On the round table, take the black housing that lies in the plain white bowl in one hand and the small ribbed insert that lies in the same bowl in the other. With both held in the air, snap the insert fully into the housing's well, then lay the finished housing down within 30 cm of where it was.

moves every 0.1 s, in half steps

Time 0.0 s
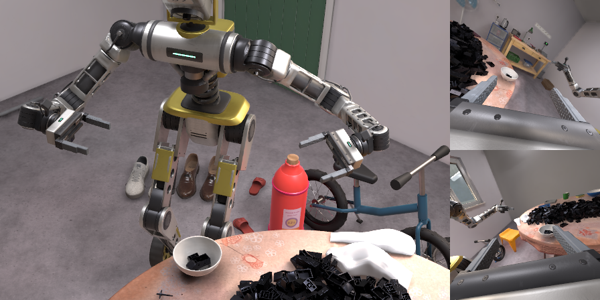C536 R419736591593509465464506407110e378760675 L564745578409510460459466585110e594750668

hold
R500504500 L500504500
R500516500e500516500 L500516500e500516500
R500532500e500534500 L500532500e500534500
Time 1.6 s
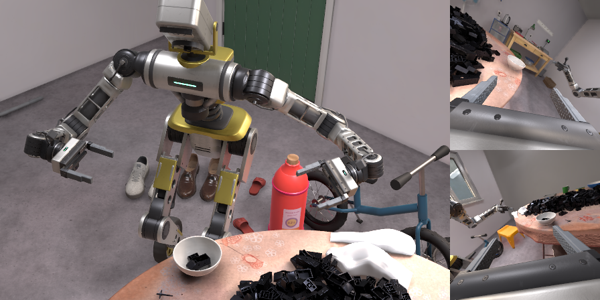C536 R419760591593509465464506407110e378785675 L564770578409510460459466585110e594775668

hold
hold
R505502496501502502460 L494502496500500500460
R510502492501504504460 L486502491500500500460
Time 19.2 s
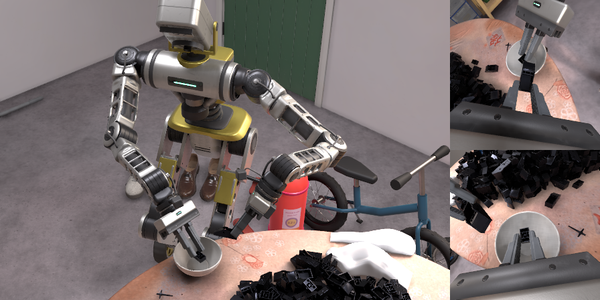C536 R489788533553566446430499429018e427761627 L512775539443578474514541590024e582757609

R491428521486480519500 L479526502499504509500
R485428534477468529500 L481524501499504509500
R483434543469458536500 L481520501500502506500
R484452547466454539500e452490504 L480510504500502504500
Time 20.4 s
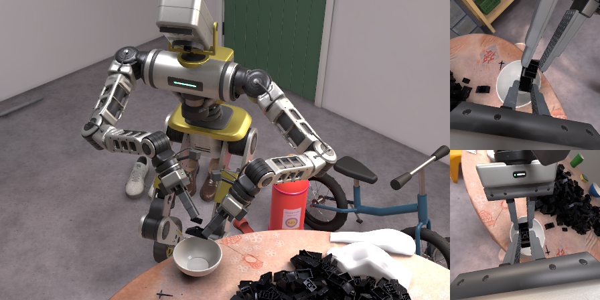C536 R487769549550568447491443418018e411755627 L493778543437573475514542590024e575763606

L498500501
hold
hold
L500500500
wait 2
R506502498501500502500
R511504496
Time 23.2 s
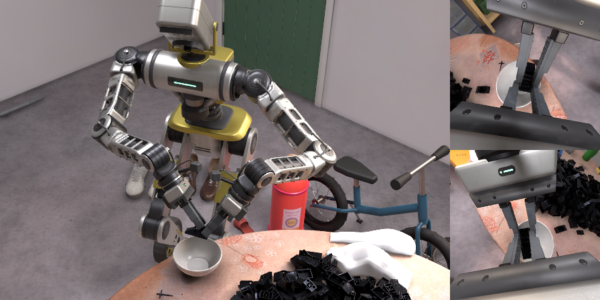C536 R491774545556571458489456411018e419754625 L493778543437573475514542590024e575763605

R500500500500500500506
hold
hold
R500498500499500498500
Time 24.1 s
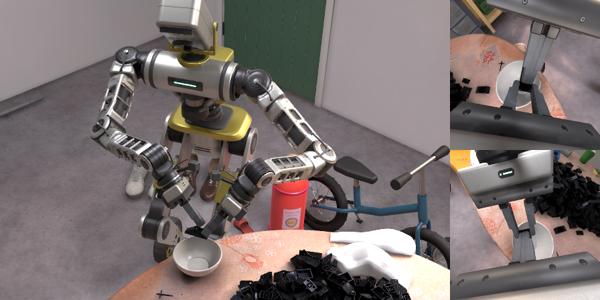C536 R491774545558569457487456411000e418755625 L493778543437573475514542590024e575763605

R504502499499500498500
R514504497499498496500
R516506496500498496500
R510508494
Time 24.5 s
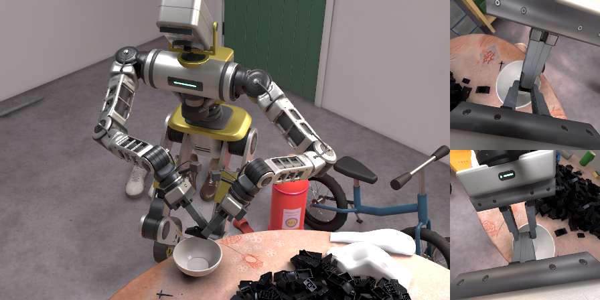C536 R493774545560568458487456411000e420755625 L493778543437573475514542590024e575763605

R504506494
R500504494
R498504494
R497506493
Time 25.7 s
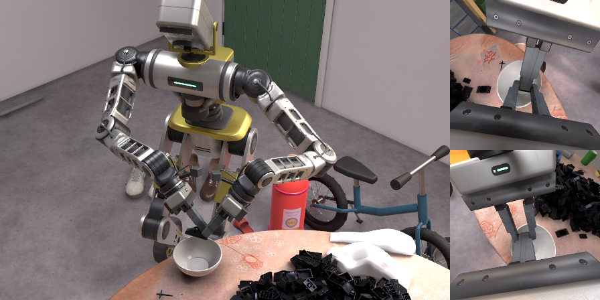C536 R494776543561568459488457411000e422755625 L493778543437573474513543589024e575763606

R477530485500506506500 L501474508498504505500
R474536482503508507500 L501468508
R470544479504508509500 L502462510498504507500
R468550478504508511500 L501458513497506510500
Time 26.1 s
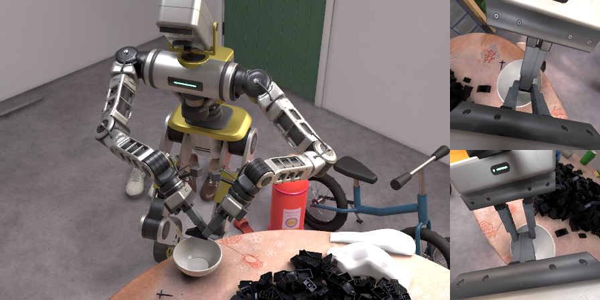C536 R493776543560568458487456411000e422755625 L493779542438574474513542590024e574763605

R466550479504510511500 L501456514
hold
hold
hold
R476538484502508510500 L502468510498504507500
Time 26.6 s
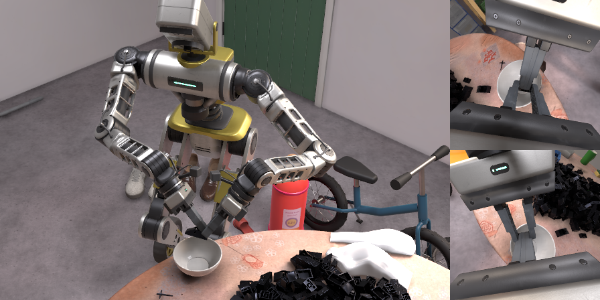C536 R493776543560568458487457411000e422755625 L493779542438574474513543589024e575763605

R483526490500506506500 L501478508
R493516492500502504500 L502486506500504504500
R499506496499500503500 L501494504501502502500
R499504496
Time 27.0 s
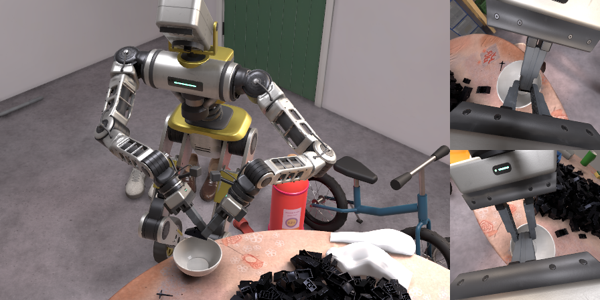C536 R493776543561568458488456411000e421755625 L493779543437573475514543589024e574763605

L501496504
R497504497
hold
R495502498500502500500
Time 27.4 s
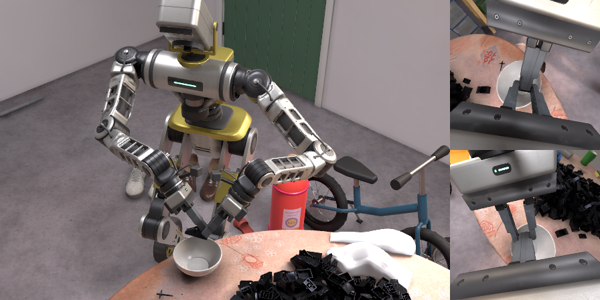C536 R493776543560568458488456411000e421755625 L493778543437573475514543589024e575763605

R496494501 L501498502
R499482509 L500500500500500500500
R500468517
R492460524504504499500e482500503
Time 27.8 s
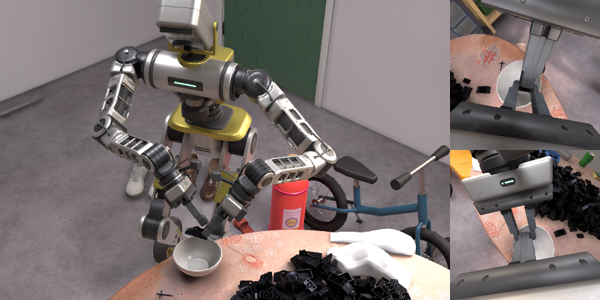C536 R493771546560568458487456411000e419754625 L493778543437573475514543589024e575763606

R473462534512520491500 L508500499504494499500
R451468545518534486500 L523502497508486499500
R431476553528548483500 L543502496516472498500
R421482557532556479500 L564502494525456499500
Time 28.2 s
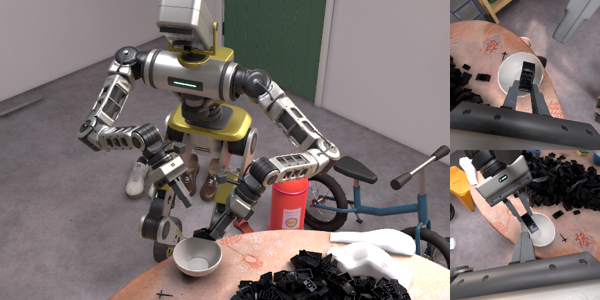C536 R481765556554569452456474414000e408758628 L500779542442576472499534594024e577761607

R421486555534556478500 L583502493532444498500
R427488550531552479540 L595506490537438496500
R446492538524540484540e470520523 L597512490537438496500
R466496522516524492540 L591520492535440495500
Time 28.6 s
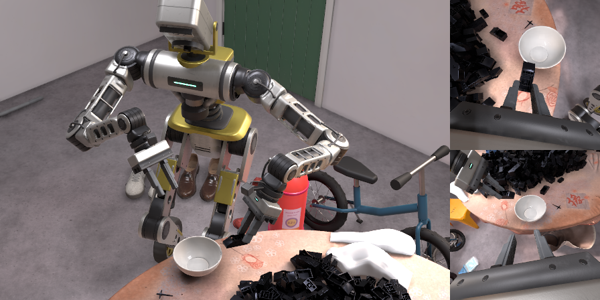C536 R467762566547571448427498431047e397763635 L520781540457586470456509589024e584756611

R485500510507510497513 L577532493530450495500
L558542494523462497500
L535548497513478499500
R500500500 L514550499506490500500
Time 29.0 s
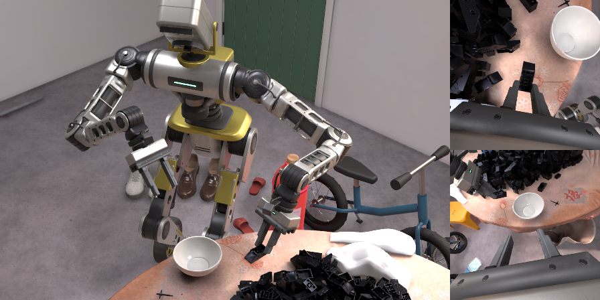C536 R466762567546572448426499433050e396763635 L531790539466590474436498576024e587755613

L502546499
L498542501
L500530500
L500520500
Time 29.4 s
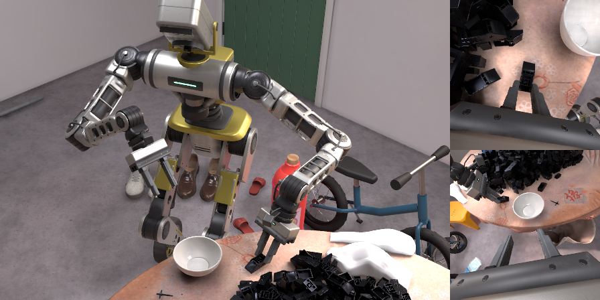C536 R466762567546572448426499433050e396763635 L531798538466591474435497576024e586758614

hold
hold
hold
L500502500500500500520
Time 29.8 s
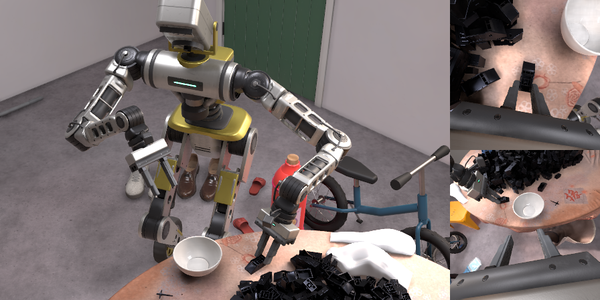C536 R466762567546572448426499433050e396763635 L531799539466590474435497576024e587758614

hold
hold
hold
L500496500
L503484501
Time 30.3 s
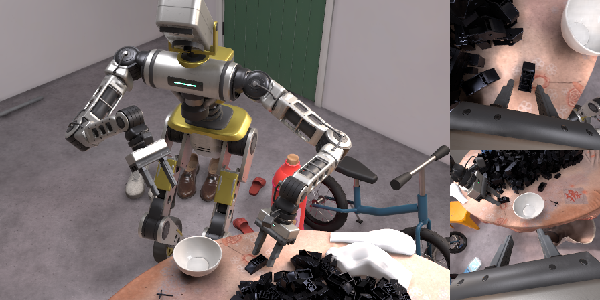C536 R466762567546572448426499433050e396763635 L531799539466590474435497576044e587758614

L506468504
L510444509
L513426512
L518418512
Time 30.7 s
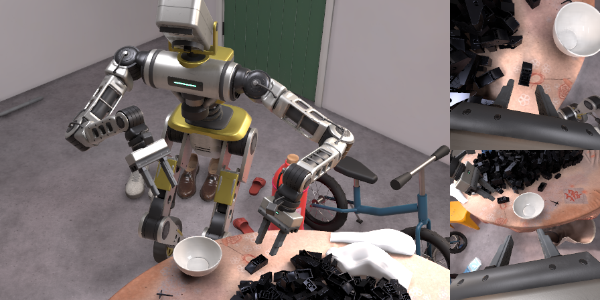C536 R466762567546572448426499433050e396763635 L533789540466590474435497576044e589753615

L515420511
L512438508
L507460506
L503480503
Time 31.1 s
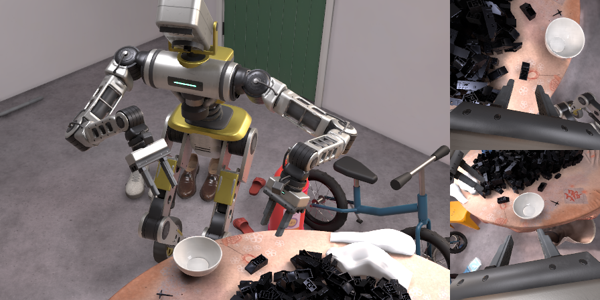C536 R466762567546572448426499433050e396763635 L536774542466590474435497576044e590749614

hold
hold
hold
hold
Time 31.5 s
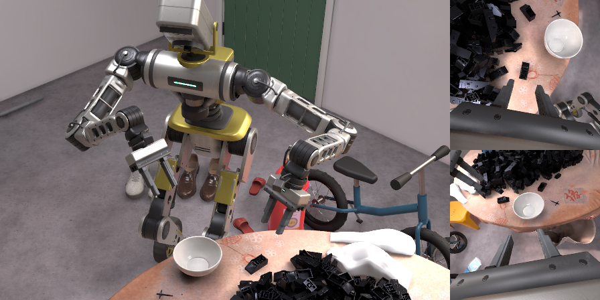C536 R466762567546572448426499433050e396763635 L536773542466590474435497576044e590749614

hold
hold
hold
hold
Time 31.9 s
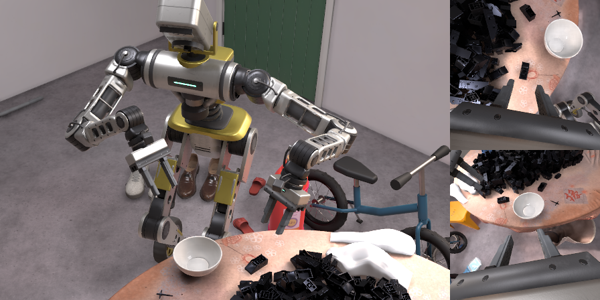C536 R466762567546572448426499433050e396763635 L536773542466590474435497576044e590749614

done
